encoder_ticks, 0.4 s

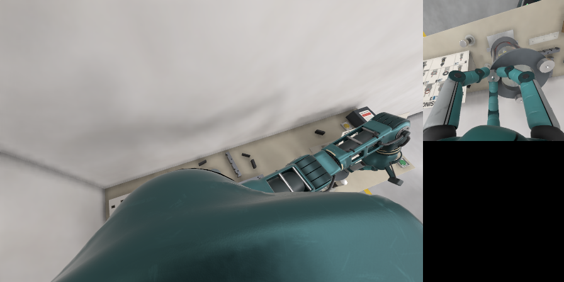R joints 82 54 54 -31 -82 -130, 103 -601 1101, 0 0 -100, 70 71 0, 17, tips 0 -17 151, 13 8 152, -16 9 151. Torso joints 825. Base. Head -20 62. Camera 90 -22 1700, 44 -16 -88, -34 -94 0
2986,2659,2663,1698,1114,564,17,0,-17,151,13,8,152,-16,9,151,825,0,0,2048,1821,2753

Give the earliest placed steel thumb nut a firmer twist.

2971,2760,2443,1603,1055,856,21,0,11,133,-21,-11,123,18,-10,123,825,0,0,2048,1821,2753
